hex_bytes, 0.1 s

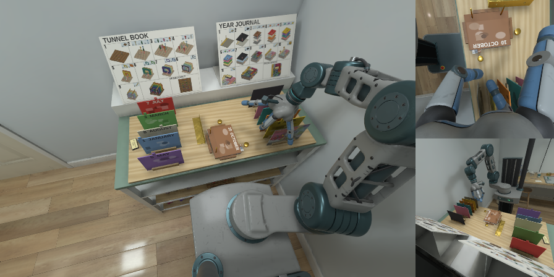R 239 566 424, -32 95 3, 60 17 78, 16, tips 0 -18 158, 124 0 138, 0 18 158, -124 0 138. Base. Head -10 58. Camera 740, 0 85 53, 100 0 0

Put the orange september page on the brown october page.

77F8D878B7CB7796D7E59800800800800800800800800800800800800800800800800800
